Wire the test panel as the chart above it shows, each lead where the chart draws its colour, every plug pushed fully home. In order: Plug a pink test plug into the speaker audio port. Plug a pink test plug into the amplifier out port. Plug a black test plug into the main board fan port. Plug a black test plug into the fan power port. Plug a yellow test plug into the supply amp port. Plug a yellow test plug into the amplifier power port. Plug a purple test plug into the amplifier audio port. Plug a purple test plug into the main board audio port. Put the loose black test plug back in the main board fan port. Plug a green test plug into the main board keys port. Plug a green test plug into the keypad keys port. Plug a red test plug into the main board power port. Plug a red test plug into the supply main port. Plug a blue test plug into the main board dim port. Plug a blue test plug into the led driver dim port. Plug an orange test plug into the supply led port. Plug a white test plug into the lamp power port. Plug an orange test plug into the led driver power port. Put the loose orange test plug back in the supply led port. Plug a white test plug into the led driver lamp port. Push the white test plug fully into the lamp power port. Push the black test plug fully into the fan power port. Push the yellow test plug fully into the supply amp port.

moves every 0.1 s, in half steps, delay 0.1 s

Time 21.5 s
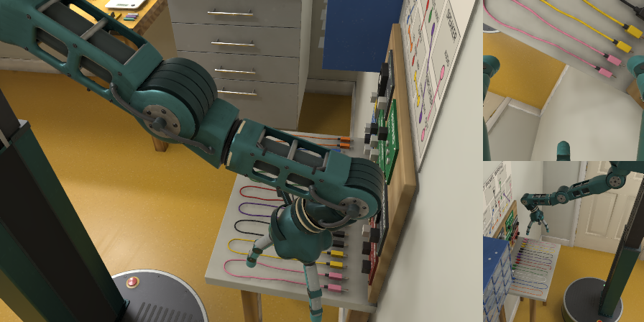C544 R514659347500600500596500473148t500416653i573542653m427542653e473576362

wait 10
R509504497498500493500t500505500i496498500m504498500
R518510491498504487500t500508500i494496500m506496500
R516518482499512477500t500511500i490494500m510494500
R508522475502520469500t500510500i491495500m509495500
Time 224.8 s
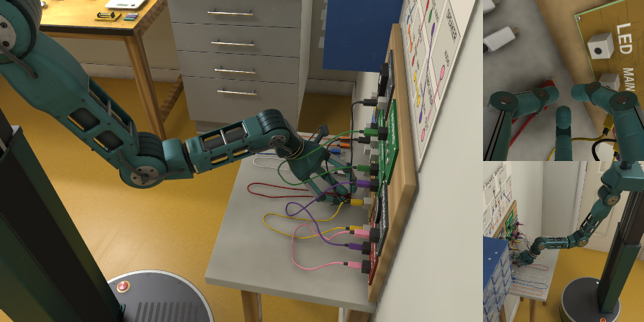C544 R546677407572560465507444418019t500485651i516510652m484509653e442635396

R496508502t500490504
R493510507t500489504
R489510514
R486510519t500488504
R482512522
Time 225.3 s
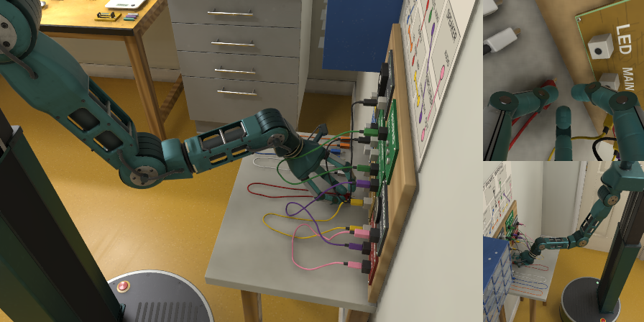C544 R545677409572559465506444418019t500484652i516510652m484509653e441635397

R482512522t500487504
R482512522
R487508518t500494502
R488502516t500500499
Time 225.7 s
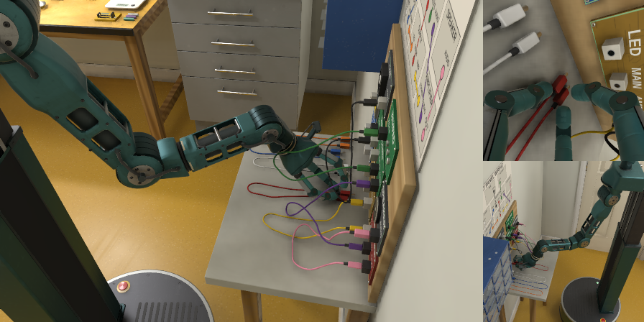C544 R542678413572560465507443418025t500476654i516510652m484509653e439636398

R487500513t500501499
R488490511t500502499
R487478509504500498500t500503500
R479482511512498489500t500503499
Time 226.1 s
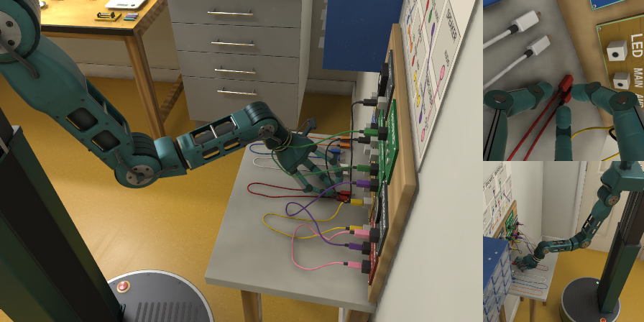C544 R540677415572560465507444418024t500478653i516510652m484509653e437637398

R467494515520498480500
R463500514523498479500
R469500511518500483500t500501500
R484502507509500489500
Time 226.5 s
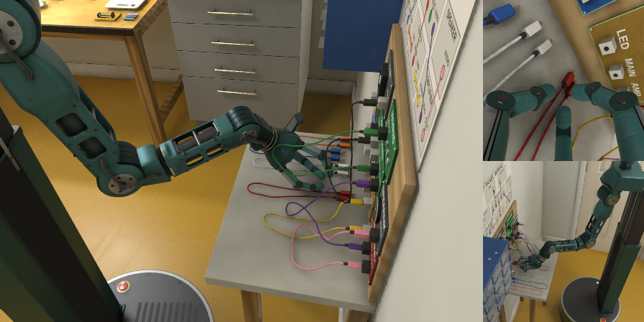C544 R533675418579555474501455411022t500480652i516510652m484509653e425640394

hold
hold
hold
R503502492502498501500t500502500i499499501m502499500
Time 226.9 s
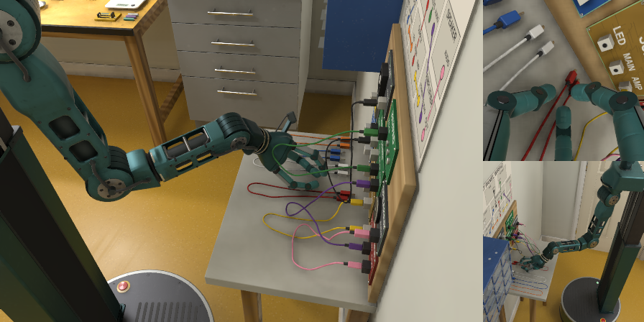C544 R532675419581553475500457410022t500481653i516510652m484509653e424640393

R505502484502496504500t500503499i498499499m504498498
R510504473501494506500t500508497i490495496m511494495
R516504467501492506500t500504500i496498500m504498500
R520506465502494508500t500503501
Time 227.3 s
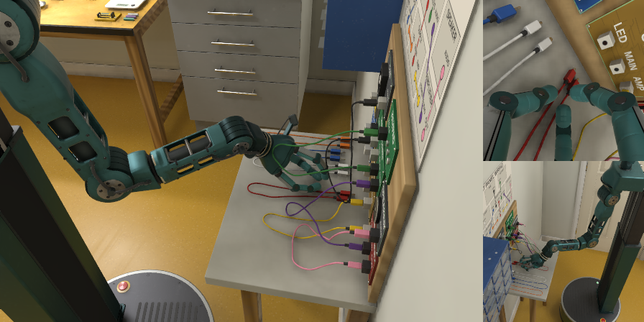C544 R534676414580556479505459409007t500487651i511506650m491505650e425640392

R522506469503494507500t500501501i500500502m500500502
R526506478501496503500t500504501i497498501m503498501
R525510487t500505500i496498500
R519512496t500505500i496497500m504498500
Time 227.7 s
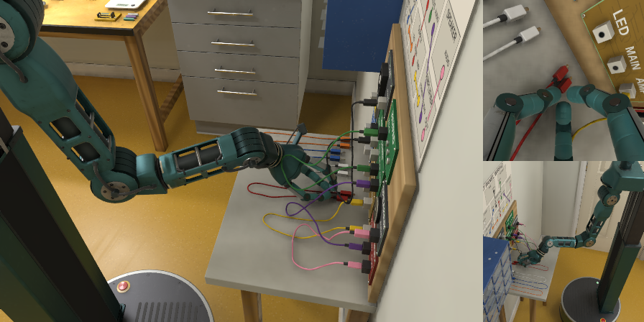C544 R539677409579558482509459409006t500489653i510506653m491505653e430639392

R511516497t500505500i495497500m505497500
R506512499t500505500i495497500
R501508498t500506499i494497499m506497499
R495506497t500507499i493496499m502499499
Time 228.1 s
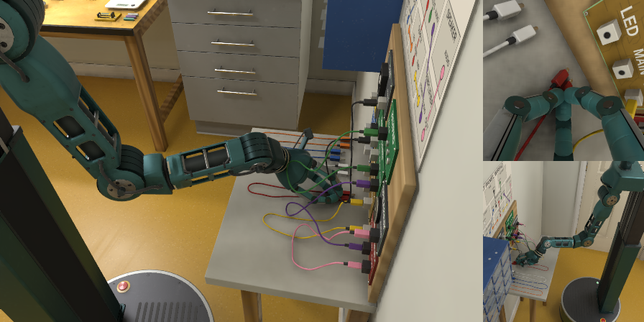C544 R541680409579558482509459409000t500493654i508504654m494504654e432639392

R490506494501500503500t500507497i491495495m508495496
R485504490t500510495i487492492m512493493
R479504489t500511494i485491491m514492492
R474502488t500512494i484491491m514492492
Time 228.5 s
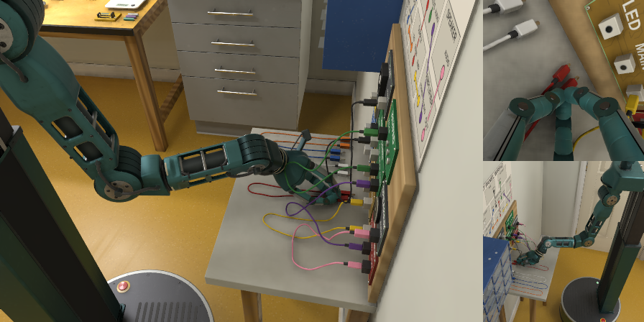C544 R538681408579559482509460409000t500494654i507504655m494503654e429639391

R474500488t500513493i483490490m515491491
R477500488t500514493i483490489m517490490
R480500490t500515492i482489488m518490489
R485494493t500516491i481489487m519489487
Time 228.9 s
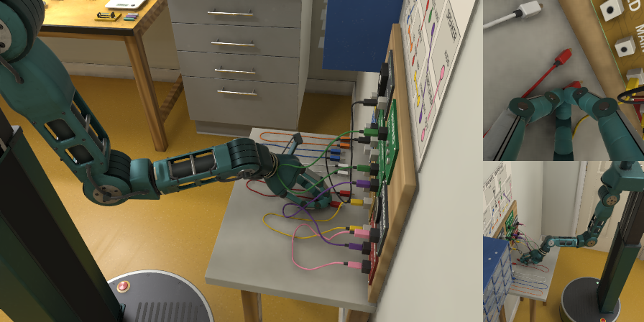C544 R533680405579559482509460409000t500494654i507504655m494503654e424640390

R489484498
R497476508499500497500t500511493i486492490m514492490
R507476519499500494500t500506496i492495495m507496495
R516484531499500494500t500496498i502501498m497502498
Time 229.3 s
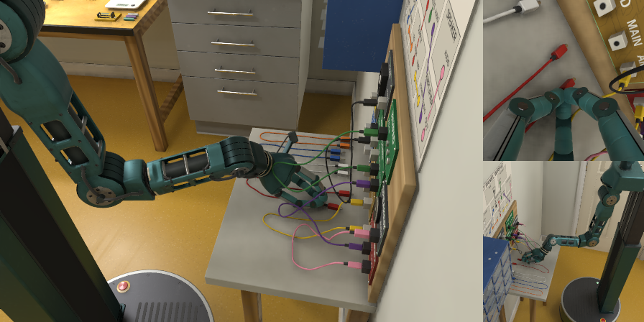C544 R532677406580558482509459409000t500494654i507504654m494503654e423640390

R523492543498500492500t500500498i499499498m501500498
R521498537498500492500t500496499i503502498m497502499
R516500527499500494500t500491500i507504499m493504500
R508500514t500490500i508505499m491505500
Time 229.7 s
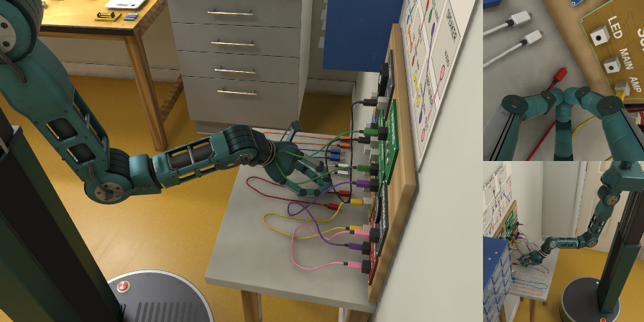C544 R536676414582553481506458410006t500488653i509505652m491505652e426640392

Ri507504500
hold
hold
hold
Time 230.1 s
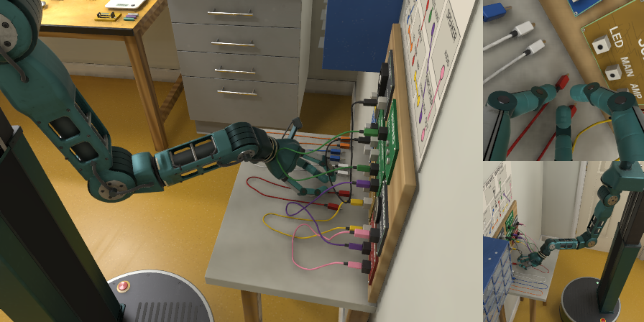C544 R537675414583553481506458410021t500481653i516509652m484509653e426640392

hold
R502496497502498508500t500501500i499500500m501500500
R508494495504498517500t500502500i498499500m502499500
R518490495506498525500t500504498i496498498m505497498
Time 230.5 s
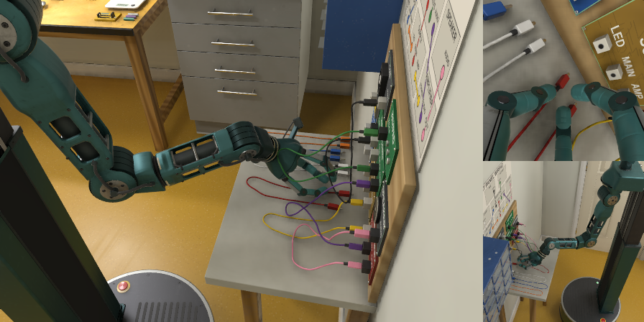C544 R537675414580558482509459409020t500482653i516509652m484509653e429639393

R524490492505496529500t500501500i499499500m501499500
R534494491503496521500
R540500490
R530508493501500503500
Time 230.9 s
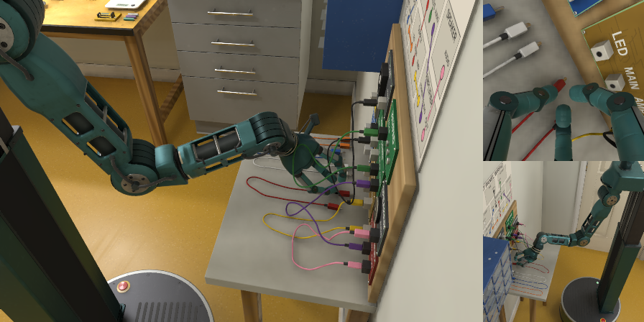C544 R544674412571569486517463409017t500483652i515508652m486508652e441636393

R519514496
R511520497
R504524498
R500520500
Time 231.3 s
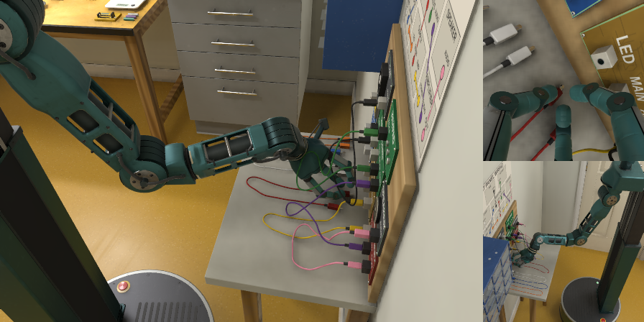C544 R546678411571569486517464408018t500483652i515508652m485508652e443635393

R500514500t500503500i498499500m502499500
R500508500t500502499i497499499m503498499
R500508500t500505498i494497497m506497497
R497508501i494497497m506497497
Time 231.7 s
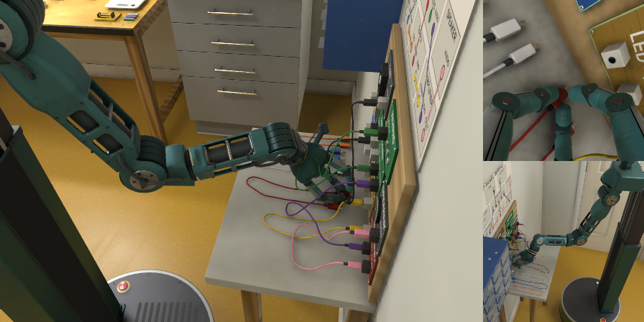C544 R547680412571569486517464408011t500486651i511506651m488507652e443635393

R497508501i497498498m504498498
Ri498499499m504498498
Rt500503499m505497498
Ri498499500
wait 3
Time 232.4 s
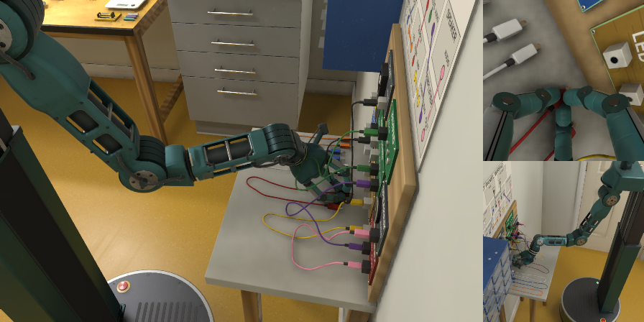C544 R546680412571569486517464408007t500487651i507504649m488507652e443635393

R496500500t500507497i495497497m511494494
R494490498t500513494i488493492m518490489
R493476500t500515492i487493490m519489487
R492466502t500511495i496498497m514492492
R491464504t500509496i500500501m512493493
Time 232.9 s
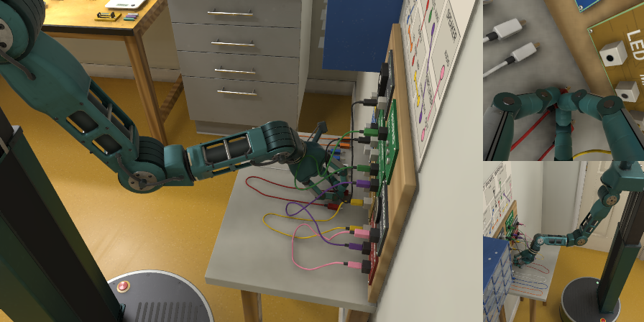C544 R545676412571569486517464408001t500487651i501500645m489506651e442635393

R492464502t500510495i498499499m514492492
R494470501
R494478501t500510496i499499500m512493494
R497488501t500511495i497498499m514492492
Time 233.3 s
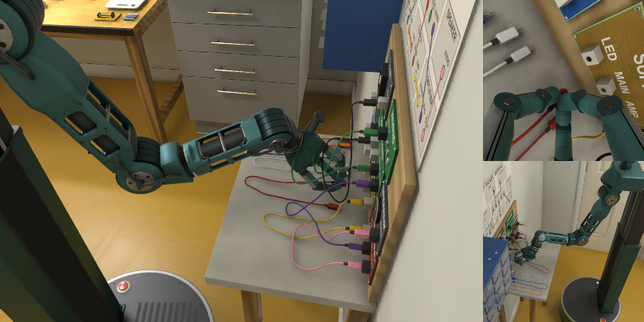C544 R543670412571569486517464408002t500487652i501501646m489506651e441635393

hold
Rt500508497i502501501m510494495
Rt500510496i499500500m512493494
Rt500511495i497499499m514492492
